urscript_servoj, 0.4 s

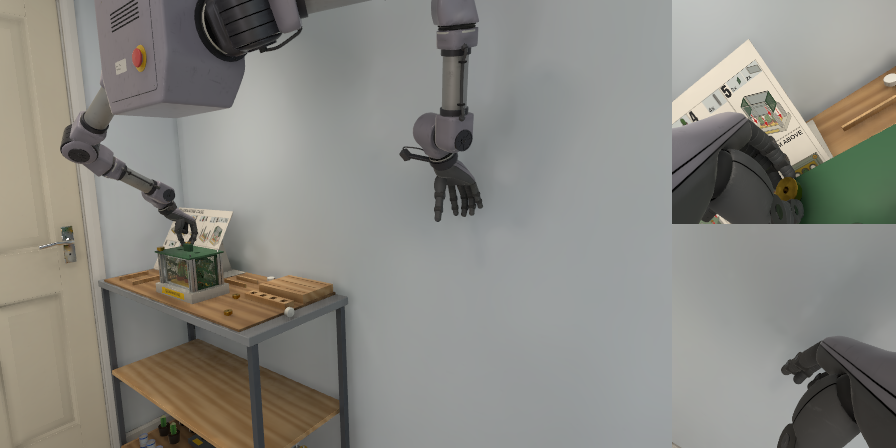R joints -65 130 103 -25 -22 154, 487 -386 318, 0 0 -100, 100 0 0, 96, tips 15 -12 123, 26 105 124, 5 106 125, -16 106 122, -40 102 103. L joints -27 56 85 53 -24 8, 338 616 177, -1 0 -100, -99 -14 1, 18, tips 15 -30 124, 22 -64 125, 5 -63 125, -12 -43 56, -28 -40 51. Torso joints 738. Base. Camera -472 -865 453, 74 66 -14, 66 -75 -4
servoj([-1.1336, 2.2655, 1.7939, -0.4322, -0.3901, 2.6798]) # right
rq_move(0) # right
set_thumb([0.015, -0.012, 0.123]) # right
set_index([0.026, 0.105, 0.124]) # right
set_middle([0.005, 0.106, 0.125]) # right
set_ring([-0.016, 0.106, 0.122]) # right
set_little([-0.040, 0.102, 0.103]) # right
servoj([-0.4753, 0.9748, 1.4875, 0.9192, -0.4119, 0.1319]) # left
rq_move(206) # left
set_thumb([0.015, -0.030, 0.124]) # left
set_index([0.022, -0.064, 0.125]) # left
set_middle([0.005, -0.063, 0.125]) # left
set_ring([-0.012, -0.043, 0.056]) # left
set_little([-0.028, -0.040, 0.051]) # left
set_torso([0.738])
set_base([0.000, 0.000, 0.0000])

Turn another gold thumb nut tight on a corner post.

servoj([-1.1338, 2.2663, 1.7940, -0.4312, -0.3909, 2.6794]) # right
servoj([-0.3002, 1.0427, 1.2847, 1.7232, -0.6874, -0.9933]) # left
rq_move(246) # left
set_thumb([0.016, -0.053, 0.116]) # left
set_index([0.021, -0.052, 0.121]) # left
set_middle([0.005, -0.051, 0.120]) # left
set_ring([-0.012, -0.042, 0.056]) # left
set_little([-0.027, -0.040, 0.051]) # left
